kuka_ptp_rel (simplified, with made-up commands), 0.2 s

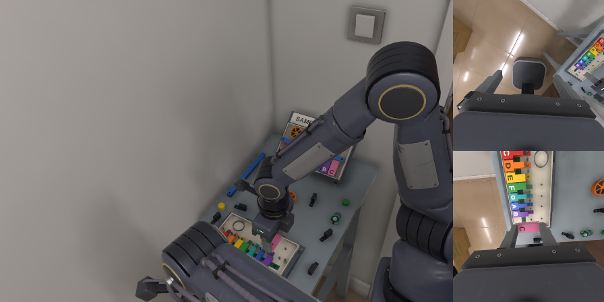R joints -41 27 -54 121 1 36 17, 379 -250 103, 4 -2 -100, -45 -90 0, 46. L joints -30 29 3 85 -19 77 38, 444 39 264, 0 0 -100, 0 -100 0, 110. Torso joints 501. Base. Camera 324 285 901, 18 -71 -68, -98 -13 -12

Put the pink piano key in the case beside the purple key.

R: PTP_REL {A1 0.93, A2 4.39, A3 3.54, A4 1.34, A5 2.88, A6 -4.34, A7 1.62}
R: GRIP(37.9)
